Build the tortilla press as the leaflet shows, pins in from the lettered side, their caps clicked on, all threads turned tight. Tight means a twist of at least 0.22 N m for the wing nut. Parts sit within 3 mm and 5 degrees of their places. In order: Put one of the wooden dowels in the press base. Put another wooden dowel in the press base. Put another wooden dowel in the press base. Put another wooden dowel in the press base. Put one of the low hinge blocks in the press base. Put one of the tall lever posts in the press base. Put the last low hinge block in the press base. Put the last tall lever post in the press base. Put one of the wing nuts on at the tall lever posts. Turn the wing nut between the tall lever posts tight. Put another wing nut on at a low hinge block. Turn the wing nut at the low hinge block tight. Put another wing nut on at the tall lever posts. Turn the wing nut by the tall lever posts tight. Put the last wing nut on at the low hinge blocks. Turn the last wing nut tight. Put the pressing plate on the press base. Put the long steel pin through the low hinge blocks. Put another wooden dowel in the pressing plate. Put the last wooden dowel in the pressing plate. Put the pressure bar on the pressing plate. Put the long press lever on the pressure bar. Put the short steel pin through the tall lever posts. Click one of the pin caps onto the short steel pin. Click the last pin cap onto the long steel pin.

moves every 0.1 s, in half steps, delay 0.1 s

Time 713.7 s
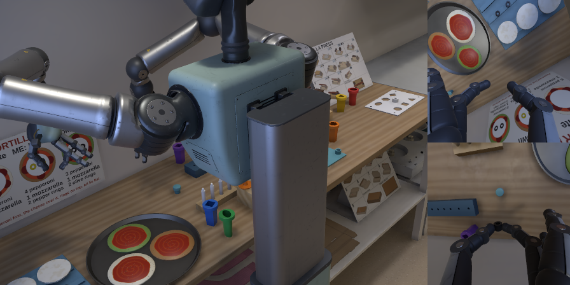C528 R442686608511599509427514434010t500484645i523584642m500512647r477584642e502581620 L378655533500600500400500498030t500524645i523399631m500477646r477398629e389570464

B501440501
R504498501 B501436501
B500433500
B501431501
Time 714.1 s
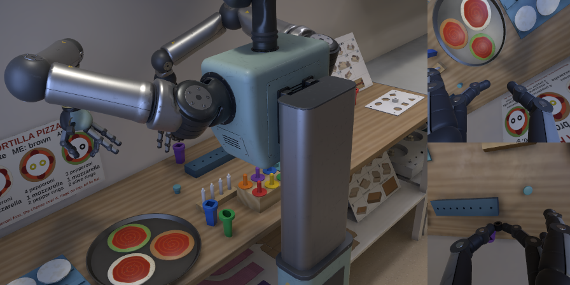C528 R462686626511599509427514433010t500484645i523584642m500512647r477584642e522581639 L398655551500600500400500497030t500524645i523399631m500477646r477398629e410570482

B501429501
B501430501
B500431501
B501433501
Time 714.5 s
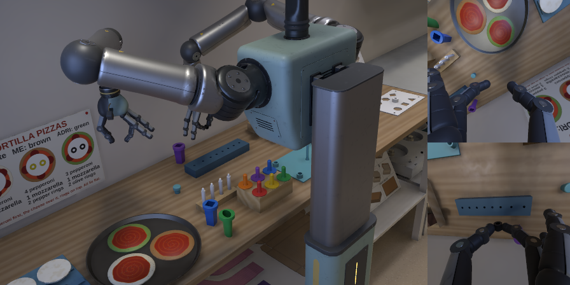C528 R484686646511599509427514433010t500484645i523584642m500512647r477584642e544581659 L421655571500600500400500497030t500524645i523399631m500477646r477398629e433570502

B501436500
B500441500
B500446501
B501451501
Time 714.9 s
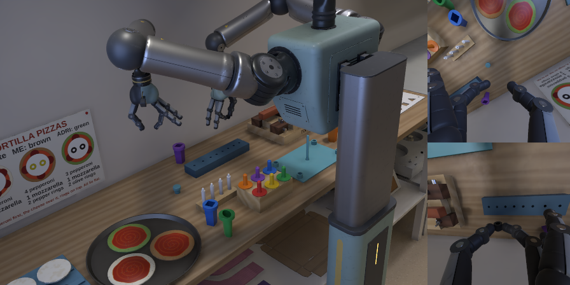C528 R507686667511599509427514433010t500484645i523584642m500512647r477584642e563581677 L443655591500600500400500497030t500524645i523399631m500477646r477398629e452570519

B501457500
B500465500
B500472500
B500480501
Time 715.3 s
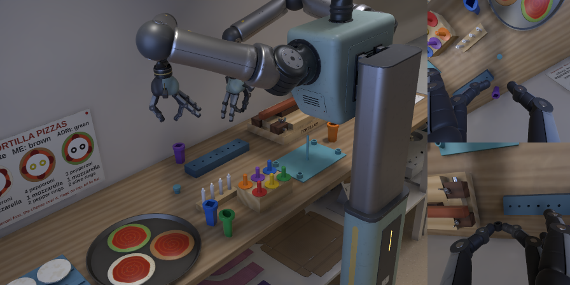C528 R517686677510599509427514433010t500484645i523584642m500512647r477584642e575581688 L454655602500600500400500497030t500524645i523399631m500477646r477398629e464570530

B500489501
hold
hold
hold
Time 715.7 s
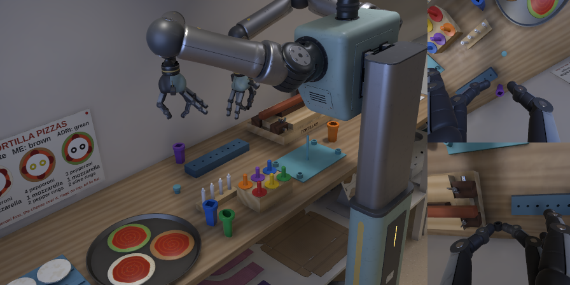C528 R520686679510599509427514433010t500484645i523584642m500512647r477584642e577581690 L457655604500600500400500497030t500524645i523399631m500477646r477398629e466570532

hold
hold
hold
R510508521 L525500512t500499500m500501500
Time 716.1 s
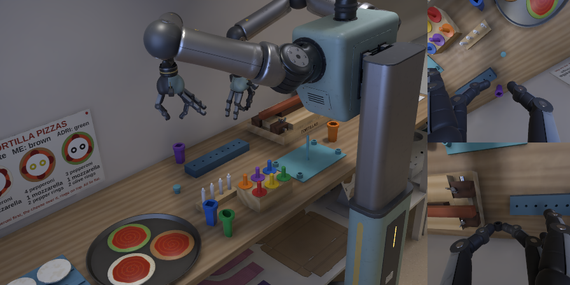C528 R520686679511599509427514433010t500484645i523584642m500512647r477584642e577581690 L457655603500600500400500497030t500524645i523399631m500477646r477398629e466570532

R511518544501500498500 L546506524500498500500
R516528569 L565518539502492497500
R521534584501500498500 L580530549505486496500
R525538592502502497500 L588538552506484494500e494504549
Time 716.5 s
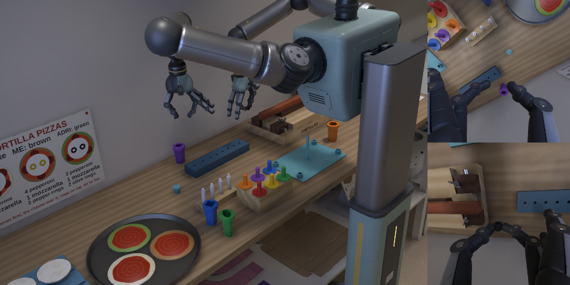C528 R522691690512599510427515433010t500484645i523584642m500512647r477584642e579585693 L467658610501600501400501493028t500524645i523399631m500478646r477398629e465570539

R525538592502502497500 L591540552507482493500
R523536591502502497500 L587538549507482493500
R523538588504502498500 L590540549507482493500
R520544581504500498500 L589540551507482493500e497516568
